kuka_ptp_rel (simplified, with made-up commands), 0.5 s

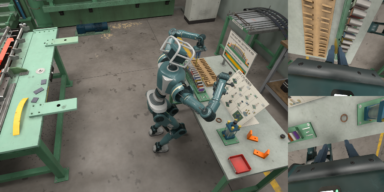R joints 154 73 -115 121 -55 113 -130, 290 -321 1091, -1 0 -100, 0 -100 0, 54. L joints 136 55 -111 110 -60 98 -37, 383 245 1063, 1 -1 -100, -100 0 -1, 11. Torso joints 308. Base. Camera -487 -1217 2229, 14 67 -73, 98 -22 -1

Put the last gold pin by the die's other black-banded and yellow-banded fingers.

R: PTP_REL {A1 0.06, A2 0.03, A3 0.03, A4 0.07, A5 0.05, A6 0.03, A7 0.07}
L: PTP_REL {A1 -2.70, A2 6.64, A3 -1.40, A4 7.22, A5 -4.89, A6 -2.38, A7 0.52}
L: GRIP(0.0)
